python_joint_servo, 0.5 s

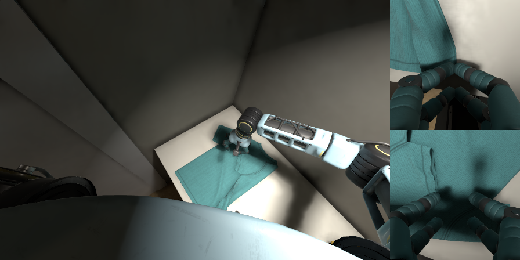R joints 59 33 -91 94 62 -74 -13, 425 -112 76, 0 0 -100, 21 98 0, 34, tips 19 -25 131, 19 25 131, -19 25 131, -19 -25 131. L joints 0 5 -88 103 0 -98 143, 84 -71 41, 0 1 -100, -58 -82 -1, 0, tips 19 6 131, 19 -7 131, -19 -6 131, -19 6 131. Torso joints 834. Base. Camera 118 12 717, 49 10 -87, 19 -98 0
right.servo_j([1.022, 0.578, -1.595, 1.632, 1.076, -1.287, -0.227])
right.gripper.move(0.034)
right.move_thumb(0.019, -0.025, 0.131)
right.move_index(0.019, 0.025, 0.131)
right.move_middle(-0.019, 0.025, 0.131)
right.move_ring(-0.019, -0.025, 0.131)
left.servo_j([-0.001, 0.088, -1.534, 1.798, -0.004, -1.717, 2.492])
left.gripper.move(0.000)
left.move_thumb(0.019, 0.006, 0.131)
left.move_index(0.019, -0.007, 0.131)
left.move_middle(-0.019, -0.006, 0.131)
left.move_ring(-0.019, 0.006, 0.131)
torso.move(0.834)
base.move(0.000, 0.000, 0.000)

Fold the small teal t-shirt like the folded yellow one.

left.servo_j([0.000, 0.023, -1.559, 1.715, -0.084, -1.810, 2.542])
left.gripper.move(0.021)
left.move_thumb(0.019, 0.019, 0.131)
left.move_index(0.019, -0.019, 0.131)
left.move_middle(-0.019, -0.019, 0.131)
left.move_ring(-0.019, 0.019, 0.131)
